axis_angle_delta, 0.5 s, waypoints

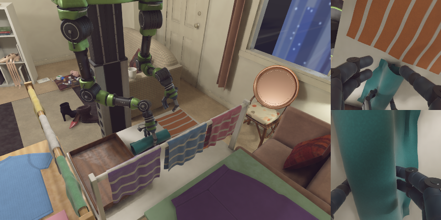R 399 11 46, -5 0 -100, -100 4 5, 56, tips 0 -54 145, 12 19 147, -12 20 147. L 348 204 183, 1 0 -100, 96 29 1, 40, tips 0 29 145, 12 -28 147, -12 -28 147. Base. Camera 1213 -531 1004, -63 50 -59, 60 80 5

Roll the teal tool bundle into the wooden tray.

right position: 0.0 -1.1 3.8; rotation: 0.07 0.90 -0.43 5.4; gripper: 4.2; thumb: 0.0 1.6 0.0; index: 0.0 -1.3 -0.4; middle: 0.0 -1.3 -0.5
left position: 0.1 0.0 0.0; gripper: 4.0; thumb: 0.0 0.0 0.1; index: 0.0 0.0 0.0; middle: 0.0 0.0 0.0
base: 0.0 0.0 0.0
